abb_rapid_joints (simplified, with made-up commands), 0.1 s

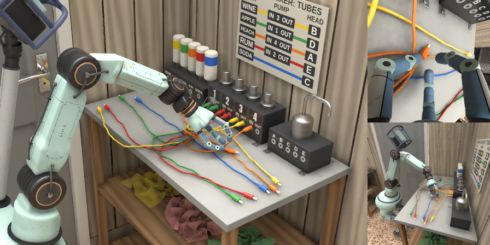R joints 1 4 103 -58 38 148, 577 -144 46, 49 -54 -68, -41 -84 36, 27, tips 0 -22 146, 19 11 147, -18 11 147. Torso joints 20. Base. Camera -453 -1343 975, 51 71 -48, 82 -58 1
MoveAbsJ [1.3,4.0,103.4,-58.4,37.9,148.2], v10, fine, tool0;
g_MoveTo 26.8;
Set_thumb [0.0,-21.5,146.4];
Set_index [18.6,10.6,146.6];
Set_middle [-18.2,10.9,146.5];
Set_torso [20.0];
Set_base [0.0,0.0,0.0];

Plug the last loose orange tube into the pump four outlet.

MoveAbsJ [2.2,4.9,100.8,-53.0,38.7,142.9], v300, fine, tool0;
Set_thumb [0.0,-21.6,146.4];
Set_index [18.7,10.7,146.6];
Set_middle [-18.2,11.0,146.5];
